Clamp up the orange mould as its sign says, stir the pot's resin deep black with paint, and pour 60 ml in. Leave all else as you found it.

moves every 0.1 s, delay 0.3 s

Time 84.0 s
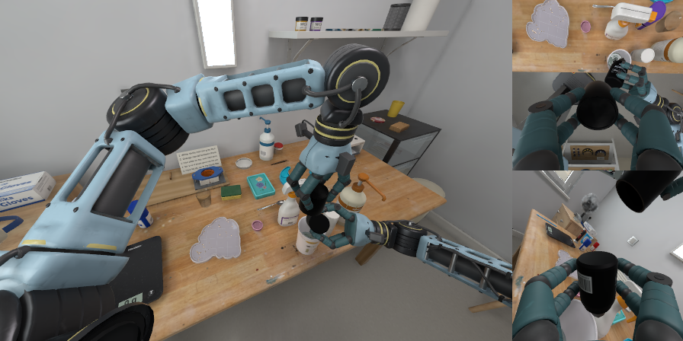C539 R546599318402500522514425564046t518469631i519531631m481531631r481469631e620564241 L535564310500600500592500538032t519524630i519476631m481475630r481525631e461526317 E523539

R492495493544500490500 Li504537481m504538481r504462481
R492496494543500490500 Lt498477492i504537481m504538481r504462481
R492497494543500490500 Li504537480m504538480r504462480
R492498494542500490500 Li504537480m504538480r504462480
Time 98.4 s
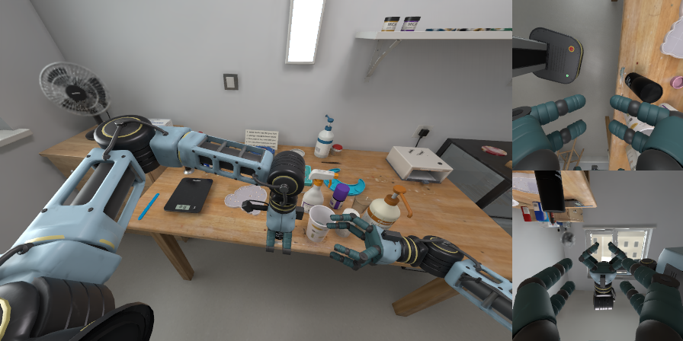C539 R555598307402500522478500402066t519459631i519541631m481541631r481458631e623575223 L519604310500600500513500599026t518521609i519479609m481478609r481522609e443540322 E523539

hold
hold
L492501502500497500500
L481503506500494500500
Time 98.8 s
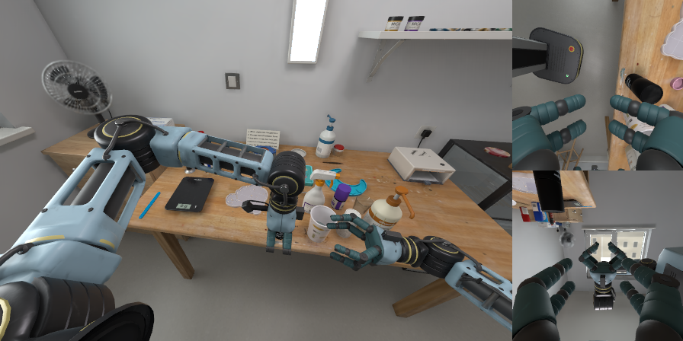C539 R555598306402500522478499402066t519459631i519541631m481541631r481458631e625575222 L519604310500600500513500599026t518521609i519479609m481478609r481522609e444540321 E523539

L464506513500488500500
L450509517500484500500
L441511520500481500500
L438511521500480500500
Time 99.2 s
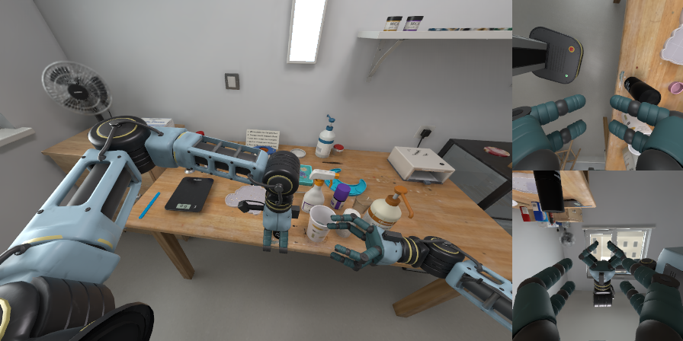C539 R555598306402500522478500402066t519459631i519541631m481541631r481458631e624575222 L515605311500600500509500600026t518521609i519479609m481478609r481522609e441541321 E523539

L438511522500480501500
L438511522500480501500
L438511522500479501500
L438512522500479501500
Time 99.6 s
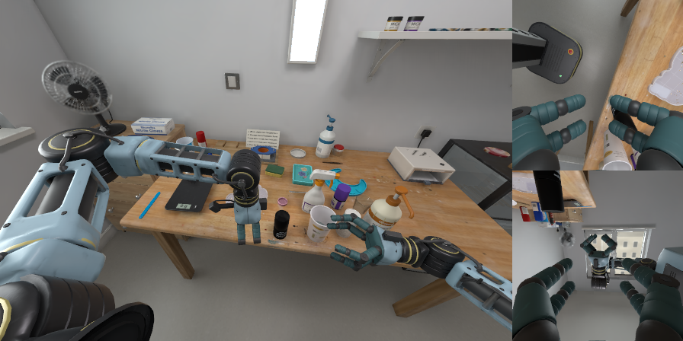C539 R555598306402500522478500402066t519459631i519541631m481541631r481458631e624575222 L496608318501600500487500599026t518521609i519479609m481478609r481522609e423544315 E523539

L438512522500479501500
L438511522501479501500
L438511523501480501500
L438511523501480501500
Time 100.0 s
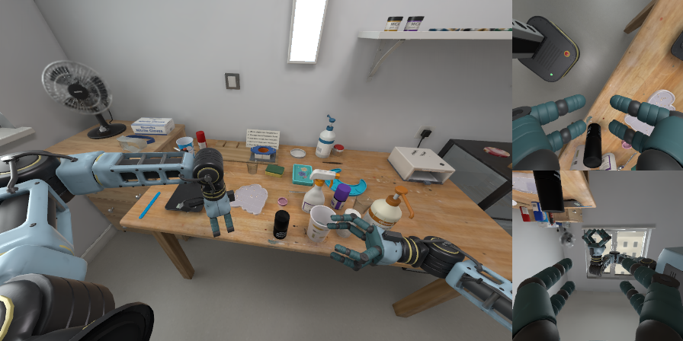C539 R555598306402500522478500402066t519459631i519541631m481541631r481458631e624575222 L475612326501600499463501593026t518521609i519479609m481478609r481522609e405549303 E523539

L438511523500479501500
L438511522500479501500
L438511522500479501500
L438511522501479501500
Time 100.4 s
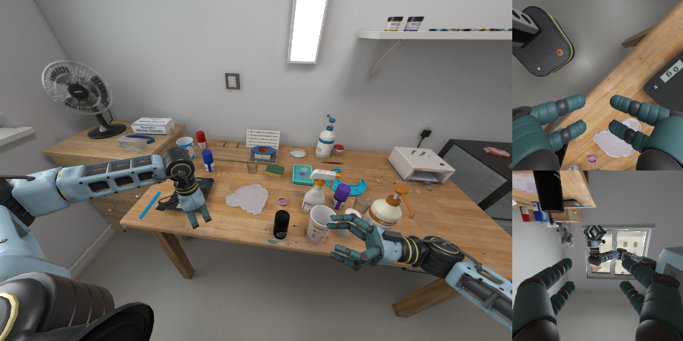C539 R555598306402500522478500402066t519459631i519541631m481541631r481458631e625575222 L454617334501600500442500581026t518521609i519479609m481478609r481522609e394553290 E523539

Re500499501 L438511523501480501500e494506485
L438511523501480501500
L439510523500480501500
L439511522500479501500
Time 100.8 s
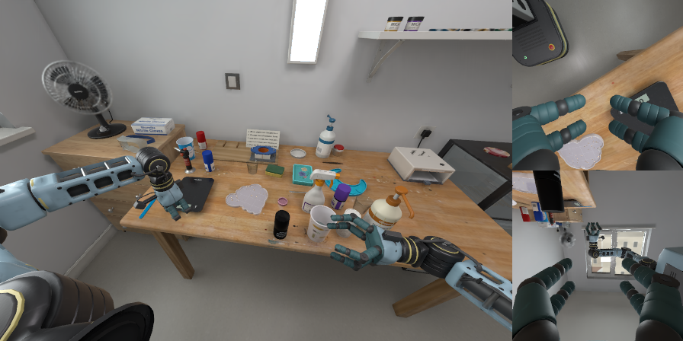C539 R555598306402500522478500402066t519459631i519541631m481541631r481458631e625575222 L433621342501600500423501564026t518521609i519479609m481478609r481522609e389555281 E523539

L438510522501479501500
L438510523501479501500
L438510523501479501500
L441511522501480501500
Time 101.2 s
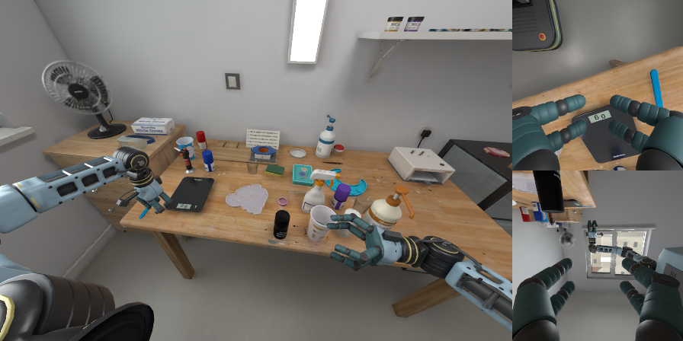C539 R555598306402500522478499402066t519459631i519541631m481541631r481458631e625575223 L412625350501600499410501544026t518521609i519479609m481478609r481522609e388556278 E523539

L450514519501483501500
L462516515501487502500
L477515509501492502500
L490511504
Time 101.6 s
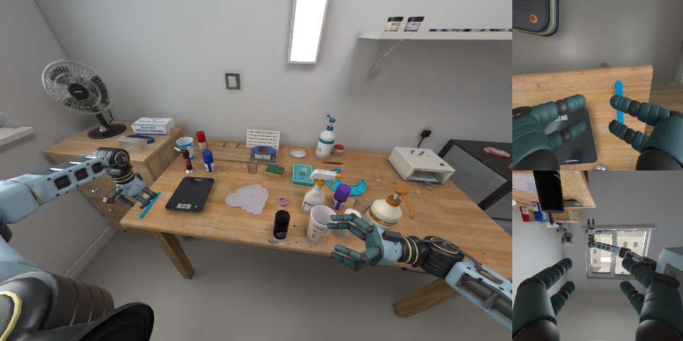C539 R555598306402500522478499402066t519459631i519541631m481541631r481458631e625575222 L391629357501600499402501521026t518521609i519479609m481478609r481522609e390555282 E523539

L497506501
hold
hold
hold
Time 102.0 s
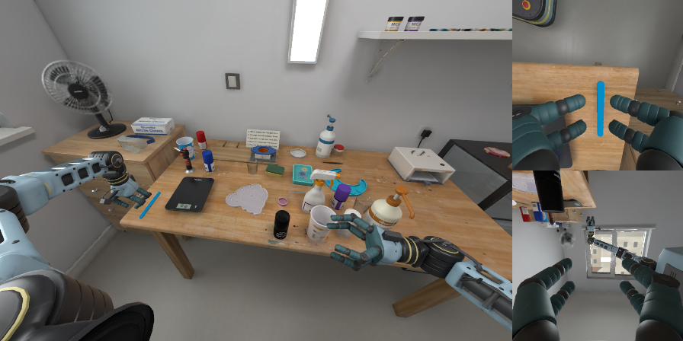C539 R555598306402500522478499402066t519459631i519541631m481541631r481458631e625575222 L383634360500600499401500511026t518521609i519479609m481478609r481522609e393555288 E523539

L501499499
L501500499
L500504498
L499511498
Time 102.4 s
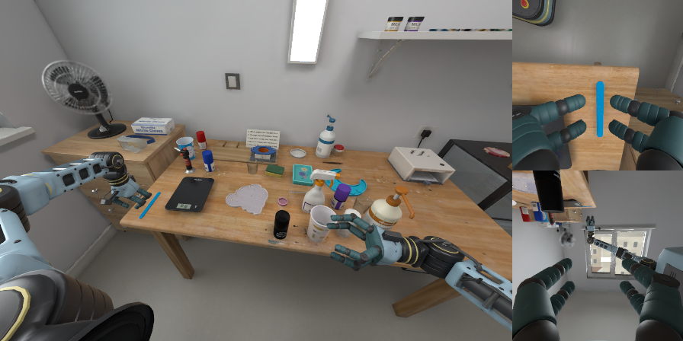C539 R555598306402500522478499402066t519459631i519541631m481541631r481458631e625575222 L383635361500600500401500512026t518521609i519479609m481478609r481522609e393555288 E523539

L497522497
L496531497501499500500
L496535497
L498534498
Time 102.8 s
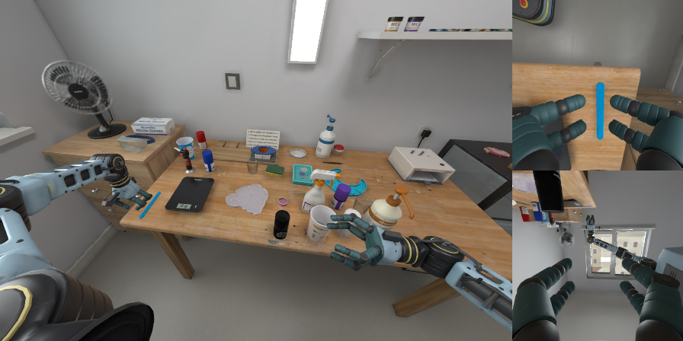C539 R555598306402500522478500402066t519459631i519541631m481541631r481458631e625575223 L383637360500600500401500512026t518521609i519479609m481478609r481522609e393556289 E523539

L499528499
L500521499
L500513499
L501508499500500500500
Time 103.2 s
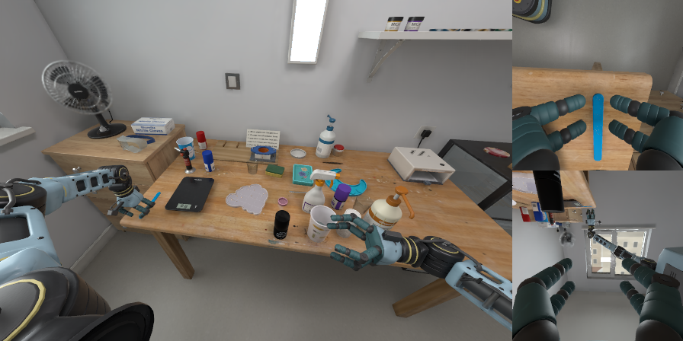C539 R555598306402500522478499402066t519459631i519541631m481541631r481458631e625575222 L382649360500600500401500511026t518521609i519479609m481478609r481522609e396558293 E523539

hold
hold
Li500499500
hold
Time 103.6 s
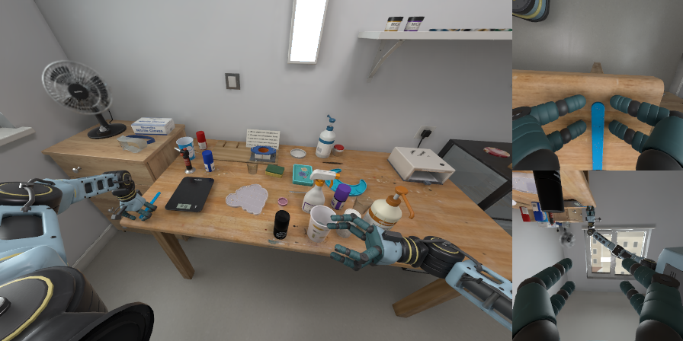C539 R555598306402500522478500402066t519459631i519541631m481541631r481458631e625575223 L381654360500600500401500511026t518521609i519479609m481478609r481522609e398560296 E523539

Li500499501
Lt500496501i500504501m500505501r500495501
hold
Lt500495500i500504500r500495500
Lt500495500i500505500m500505500r500495500
Lt500495500i500505500m500505500r500495500
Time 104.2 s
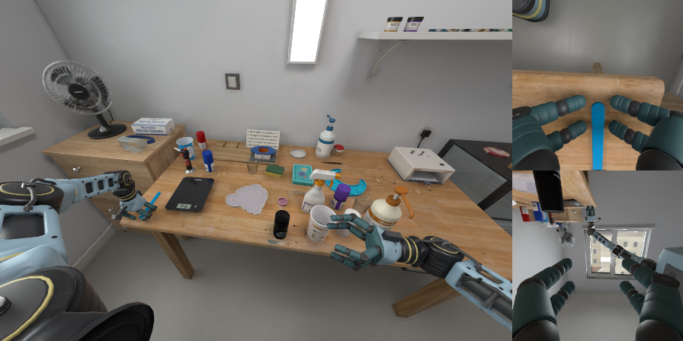C539 R555598306402500522478500402066t519459631i519541631m481541631r481458631e625575223 L381654360500600500401500511025t518521609i519479609m481479609r481521609e398560296 E523539

Lt500495500m500505500r500495500
Lt500496501i500504501m500504501r500496501
Lt500496501i500504501m500499501r500500501
Lt500496500i500504500
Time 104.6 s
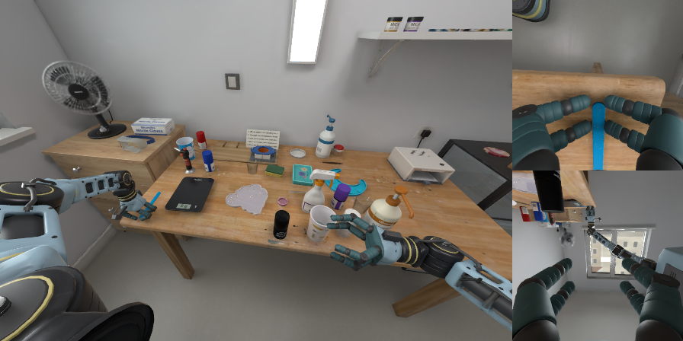C539 R555598306402500522478500402066t519459631i519541631m481541631r481458631e625575223 L381654360500600500401500511013t518514608i519485608m481485609r481515609e398560296 E523539

Lt500495500i500505500m500499500r500501500
Lt500495500i500505500
hold
Lt500501500i500500499m500501500r500499500
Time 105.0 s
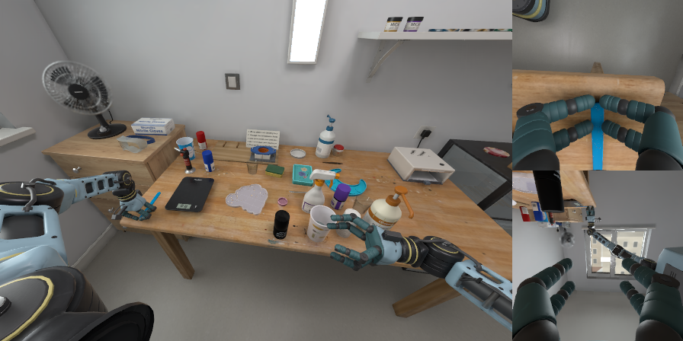C539 R555598306402500522478500402066t519459631i519541631m481541631r481458631e625575223 L381654360500600500401500511003t518509609i519490609m481487609r481513609e398560296 E523539

Lt500500499i500502498m500504498r500496498
Lt500499499i500503498
Lm500504498r500496498
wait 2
L500498499
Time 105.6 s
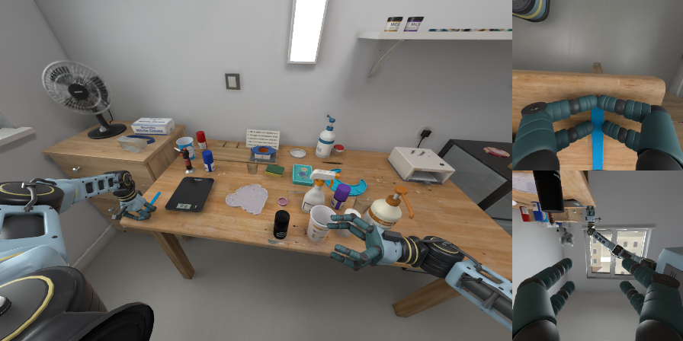C539 R555598306402500522478500402066t519459631i519541631m481541631r481458631e625575223 L381654360500600500401500511000t518506608i519493608m481487608r481512608e398560296 E523539

L500496499
L500492499
L500489499t500498499i500503498m500503499r500496499
L501486498t500497498i500504497m500504498r500496498
L500483498i500505497m500505498r500495498
L501480499t500497498i500506497m500506497r500494497
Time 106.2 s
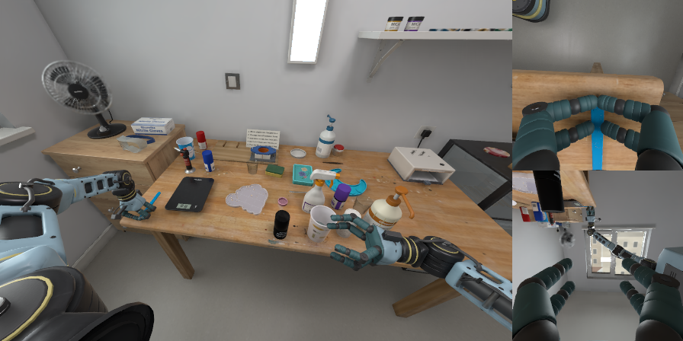C539 R555598306402500522478499402066t519459631i519541631m481541631r481458631e625575222 L381653360500600500401500511000t518506608i519493608m481488608r481512608e398560295 E523539

L500476499t500496498i500506496m500506496r500494496
L501474499t500497498i500504497m500505497r500495497
L500474499t501500500i500500499m500502499r500498499
L500482499t500501500
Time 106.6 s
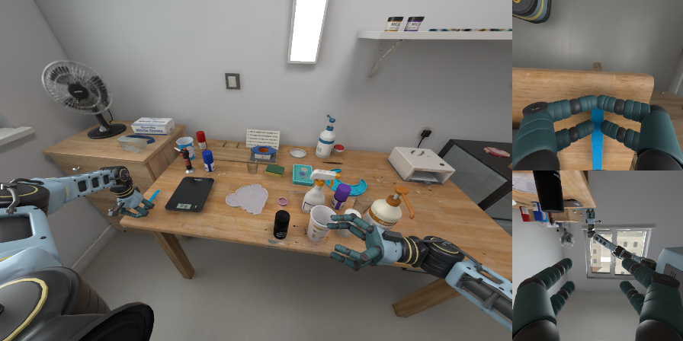C539 R555598306402500522478500402066t519459631i519541631m481541631r481458631e625575222 L381648360500600500401500511000t518505608i519494608m481488609r481511609e396558293 E523539

hold
Lt500499499i500503498m500503498r500497498
L501499499t500495497i500507495m500508495r500492495
Lt500493495i500510492m500511492r500489492
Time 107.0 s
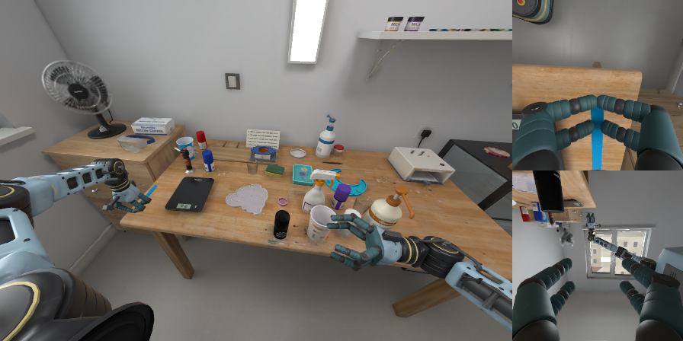C539 R555598306402500522478500402066t519459631i519541631m481541631r481458631e625575223 L381640360500600500401500511000t519506608i519493609m481488609r481511609e394556290 E523539

L502499499t500493495i500510492
R503499497 L508498503500504501500
R507500496 L518497508500509502500
R512500494 L533496516499517503500
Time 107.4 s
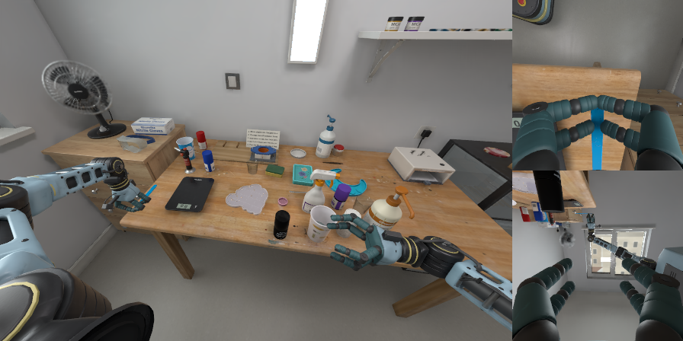C539 R555598306402500522478499402066t519459631i519541631m481541631r481458631e625575222 L381640360500600500401500511000t519505608i519494608m481488609r481511609e394556289 E523539

R517500492 L546494522499523505500t500498498i500505496m500507495r500493495
R520500491 L556493526499527506500t500501501i500500499m500502499r500498499
R522500490e502498496 L559491527500529507500t500502501i500499500e522495527
R522499490 L560489526500529508500t500501500i500499500
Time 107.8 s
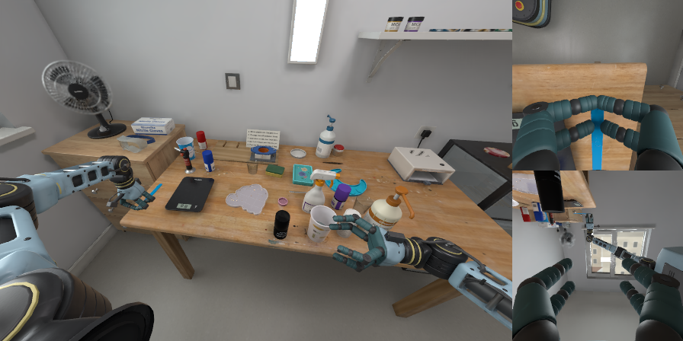C539 R557598305402500522478499402066t519459631i519541631m481541631r481458631e625575221 L387639363498600500402498520000t519505607i519494607m481488609r481511609e395556292 E523539

R521499489 L560487524501530509500
R521499489 L560485522501530509500t500499498i500502498m500503497r500497497
R521500489 L561483520502530509500t500496496i500507495m500508494r500492494
R522500490 L561482519503529510500t500494495i500510492m500511491r500489491
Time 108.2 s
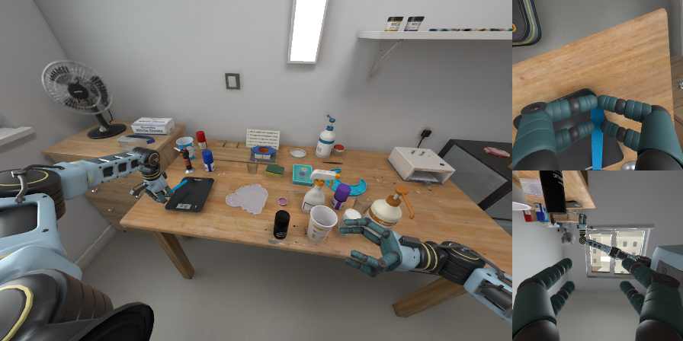C539 R564598303402500522478499402066t519459631i519541631m481541631r481458631e626573218 L406637372490600500414491551000t519507609i519492608m481488609r481511609e402555300 E523539

R521500490 L561481517503529511500t500495497i500507495m500509493r500491493
R521499490 L561479515504529511500t500499500i500501499m500504497r500495497
R521499490 L560478513504529511500t500502502i500498501m500501499r500498499
R521499490 L560477511505528512500t500502501i500498501e533486517
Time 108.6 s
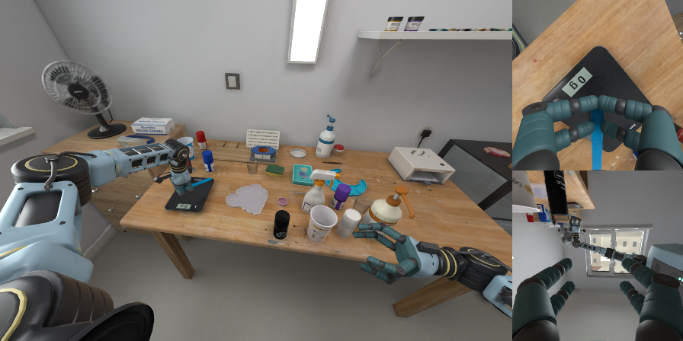C539 R571598299402500522478499402066t519459631i519541631m481541631r481458631e627572215 L426631380480598507439482577000t519506607i519494606m481488609r481511609e410553308 E523539

R521500490 L560475509506528512500e533487516
R521500490 L560474507506528513500t500499499i500502499m500504498r500497498e534486514
R519499490 L560474505507527513500t500495497i500506496m500508495r500493495
R515499492 L559474502507527513500t500493495i500510493m500511492r500489492
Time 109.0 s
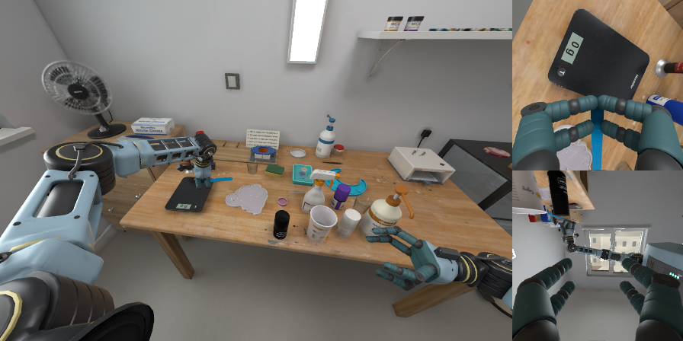C539 R579597296402500522478500402066t519459631i519541631m481541631r481458631e627571212 L447624386471594520473472592000t519507608i519492607m481488609r481511609e420550315 E523539

R511500494 L559473500508526513500t500495497i500507495m500509493r500491493
R506500496 L558472497508526513500t500499500i500501499m500505497r500496497
L558472495509525513500t500502501i500498501m500502499r500499499
R500499499 L558472492510525513500t500502501i500498501
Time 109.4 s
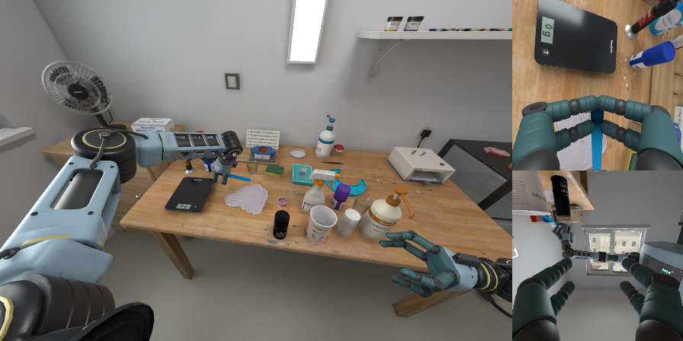C539 R585598293402500522478500402066t519459631i519541631m481541631r481458631e627570210 L468615389466586538509463593000t519505607i519494607m481488609r481511609e431545319 E523539

L557472490510525513500
L557472487511524514500t500499499i500501499m500503498r500497498e534484499
L556472485511524514500t500496497i500506496m500508495r500492495
L555473481512523514500t500494495i500509493m500511492r500489492
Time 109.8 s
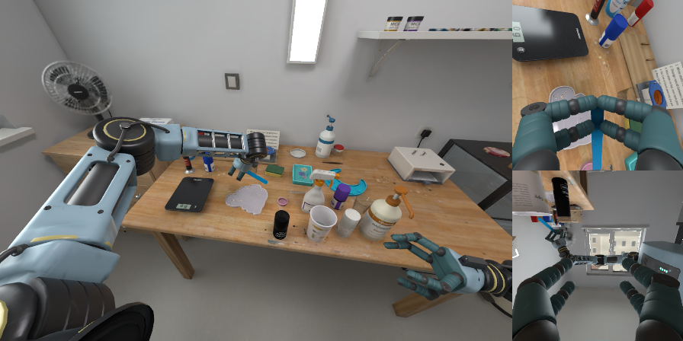C539 R587598292402500522478500402066t519459631i519541631m481541631r481458631e627570210 L488605388467576556542459581000t519507608i519492608m481488609r481511609e442541321 E523539

L554473479512523513500
L553474476513523513500t500498499i500503498m500507495r500493495
L552474474513522513500t500502501i500498501m500502498r500498498
L551476470514522513500t500502502i500497502m500501499r500498499
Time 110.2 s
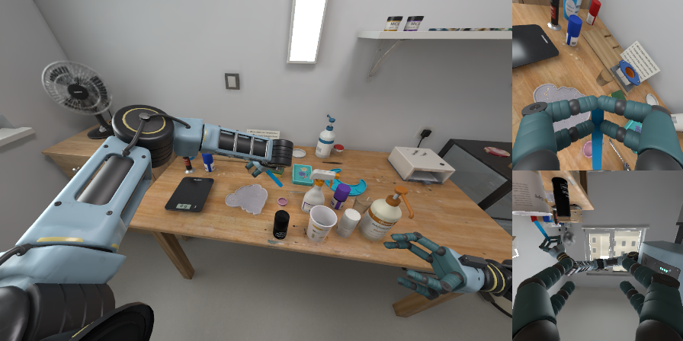C539 R587598293402500522478500402066t519459631i519541631m481541631r481458631e627570210 L508596384474563574570459559000t519506607i519494606m481489609r481511609e453535320 E523539

L550477468514522513500t500502501i500498501e532486488
L548478465514521513500t500499500i500501499m500503498r500497498
L547479463515521513500t500496497i500506496m500508495r500492495
L545481460515521513500t500493495i500510493m500511492r500489492
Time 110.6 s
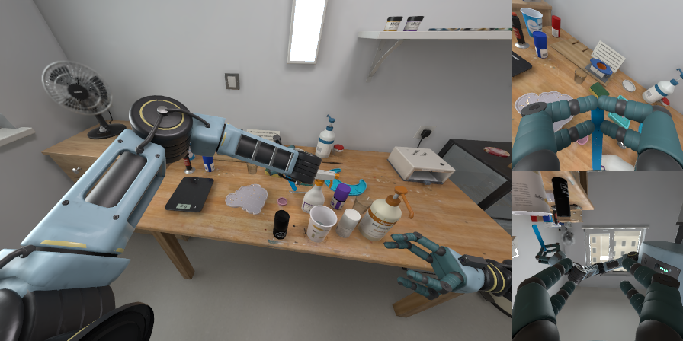C539 R587598293402500522478500402066t519459631i519541631m481541631r481458631e627570210 L527586376487547587588465532000t519507607i519493607m481488609r481511609e464531318 E523539

L544483457516521512500
L542484455516520512500t500498499i500503498m500507495r500493495
L539487454516520512500t500502501i500498501m500502498r500498498
L533494458514517510500i500497501m500502499r500499499
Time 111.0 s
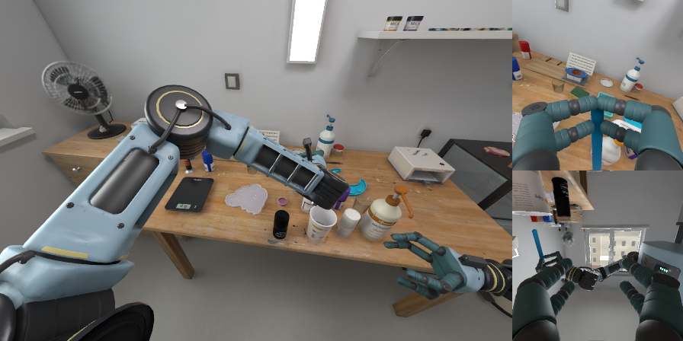C539 R587598293402500522478500402066t519459631i519541631m481541631r481458631e627570210 L545579364504530595597478503000t519506607i519494606m481488609r481511609e474526313 E523539

L526502464512515508500t500502501i500498501
L516507478508509505500t500499500i500501500m500503498r500497498
L507508489t500496497i500506496m500508495r500492494
L501506497t500493495i500510493m500511492r500489492
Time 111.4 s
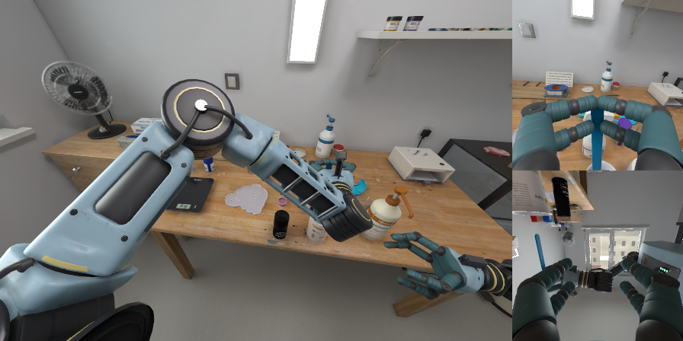C539 R587598293402500522478500402066t519459631i519541631m481541631r481458631e627570210 L559574348524514596597494477000t519507608i519493607m481488608r481511609e484523307 E523539

hold
Lt500498499i500503498m500507495r500493495
Lt500502502i500498502m500502499r500498499
Li500497502m500501499
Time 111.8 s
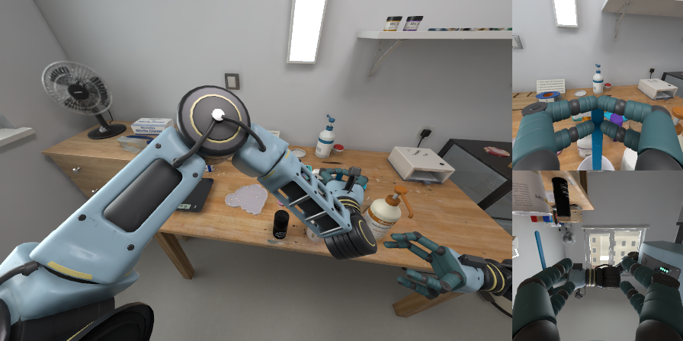C539 R587598293402500522478500402066t519459631i519541631m481541631r481458631e627570210 L564576343531509595595500469000t519506607i519494606m481489608r481511609e488525305 E523539

Lt500502501
Lt500499499i500501499m500503498r500496498
Lt500496496i500506495m500508495r500492494
Lt500493495i500510492m500511492r500489492
L498499499
L497499499t500498499i500503498m500507495r500493495
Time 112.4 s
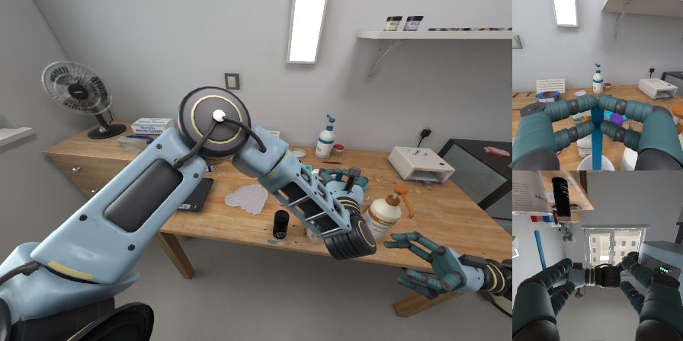C539 R587598293402500522478500402066t519459631i519541631m481541631r481458631e627570210 L564577343531509595595500469000t519507608i519492607m481488608r481511609e488525305 E523539

Lt500502502i500498502m500502499r500498499
Li500497502
Lt500502501
Lt500500499i500501499m500503498r500497497
Lt500496497i500506496m500508495r500492495
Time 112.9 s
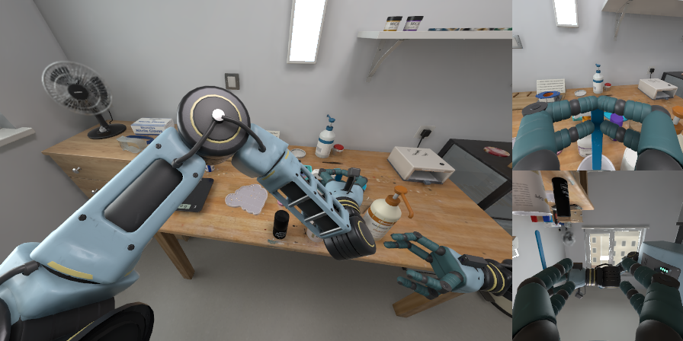C539 R587598293402500522478500402066t519459631i519541631m481541631r481458631e627570210 L564577343531509595595500469000t519506607i519494606m481488608r481511609e488525305 E523539

L499502500t500493495i500510493m500511492r500489492
L498508500r500489492
L498520500500501500500t500498499i500503498m500507495r500493495
L498534500t500502501i500498501m500502499r500498498
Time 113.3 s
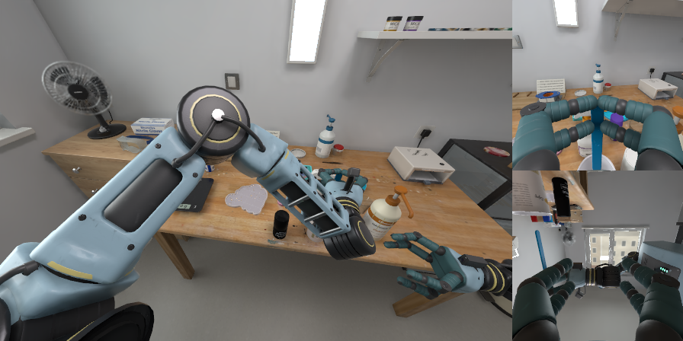C539 R587598293402500522478500402066t519459631i519541631m481541631r481458631e627570210 L564577343531509595595500469000t519507607i519493607m481488609r481511609e488525305 E523539

L498547500i500497501m500501499r500498499e517529500
L498555500
L498558499t500499500i500501500m500503498r500497498
L498558499t500496498i500506496m500508495r500492495e513547501
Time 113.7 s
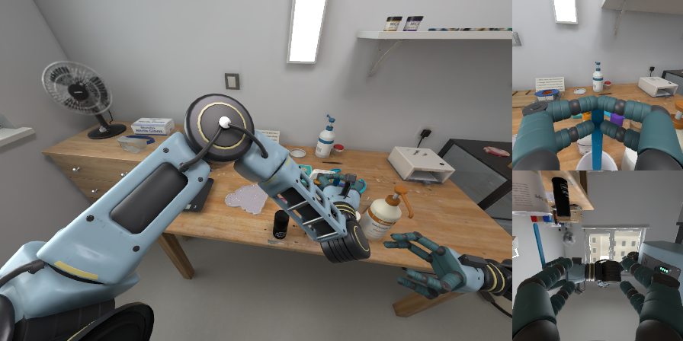C539 R587598293402500522478500402066t519459631i519541631m481541631r481458631e627570210 L564582343531509595595500469000t519506607i519494607m481488609r481511609e490528306 E523539

L498551499t500493496i500510493m500511492r500489492e507548503
L498540499t500494496
L494526501t500498498i500503497m500507495r500493495
L487513505t500502501i500498501m500502499r500498499
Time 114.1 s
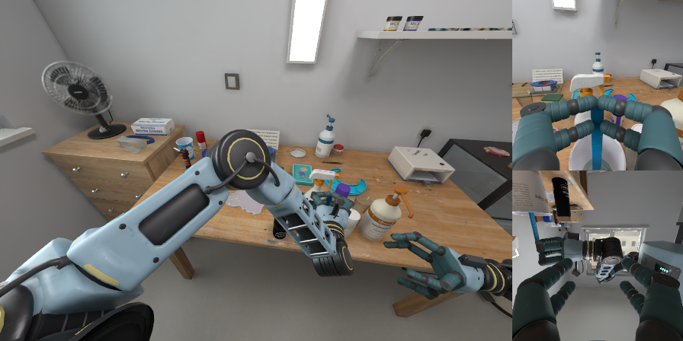C539 R587598293402500522478500402066t519459631i519541631m481541631r481458631e627570210 L563602343531508595595500469000t519506607i519493607m481488609r481511609e496541306 E523539

L485504501i500497501r500499499
L491500487t500502501
L504499480t500500499i500501500m500503498r500497498
L518499484t500496497i500506496m500508495r500492494
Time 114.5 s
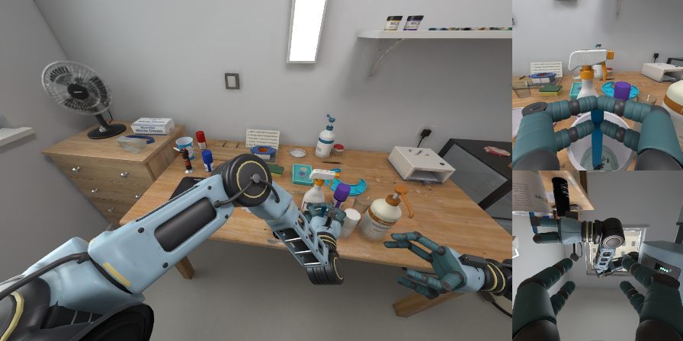C539 R587597293402500522478500402066t519459631i519541631m481541631r481458631e627570210 L562613344531509595595500469000t519506607i519494606m481488609r481511609e496551307 E523539

L523499500t500493495i500510493m500511492r500489491
L518499518t500494496
L503499525t500498499i500503498m500507495r500493495
L486499523t500502501i500498501m500502498r500498498
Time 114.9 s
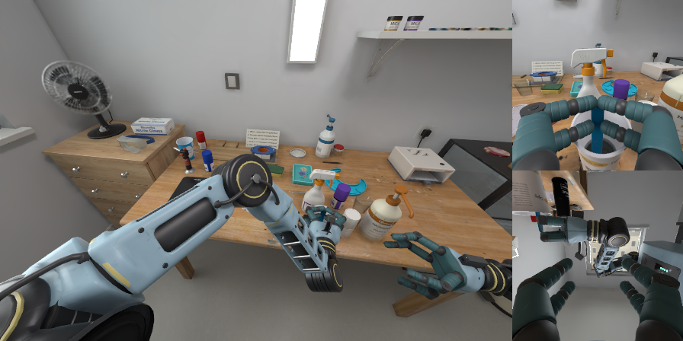C539 R587597293402500522478500402066t519459631i519541631m481541631r481458631e627570210 L562613339532509594595500468000t519507607i519493607m481488609r481511609e497552306 E523539

L476499508t500502502i500497502m500501499r500498499
L475499490t500502501i500498501
L486499477t500499500i500501500m500503498r500496498
L503499473t500496497i500506496m500508495r500492495
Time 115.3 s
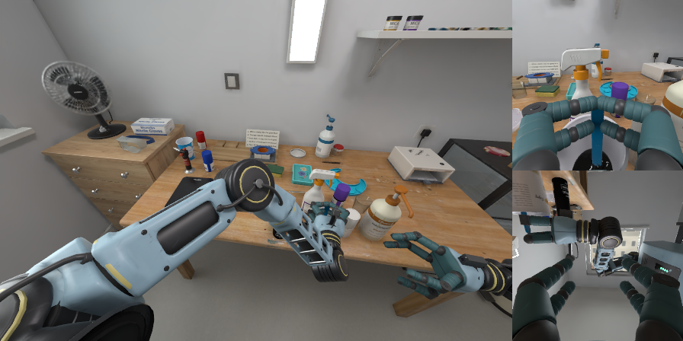C539 R587597293402500522478500402066t519459631i519541631m481541631r481458631e627570210 L565614346531509595595500469000t519506607i519494606m481489609r481511609e497553306 E523539

L517499483t500493495i500510493m500511492r500489492
L524500500
L518499517t500498499i500503498m500507496r500493495e501513499
L503499527t500502501i500498501m500502499r500498498e491508508
